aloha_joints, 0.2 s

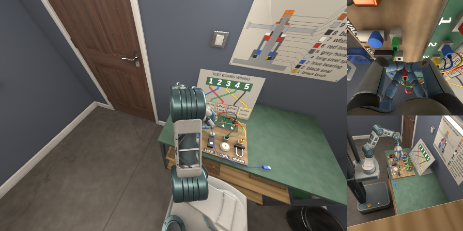R joints -80 56 30 102 55 49 26, 457 108 103, 0 -58 -81, 71 -57 41, 20, tips 0 -18 155, 13 0 154, 0 21 156, -21 0 156. Torso joints 560. Base. Head 20 52. Camera 11 188 705, 58 21 -79, 33 -94 0
[-1.397, 0.977, 0.528, 1.783, 0.962, 0.862, 0.454, 0.12, 0.000, -0.018, 0.155, 0.013, 0.000, 0.154, 0.000, 0.021, 0.156, -0.021, 0.000, 0.156, 0.560, 0.000, 0.000, 0.000, 0.341, 0.909]

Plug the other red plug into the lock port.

[-1.407, 0.974, 0.517, 1.790, 0.971, 0.871, 0.457, 0.10, 0.000, -0.019, 0.155, 0.013, 0.000, 0.154, 0.000, 0.017, 0.155, -0.017, 0.000, 0.154, 0.560, 0.000, 0.000, 0.000, 0.340, 0.908]
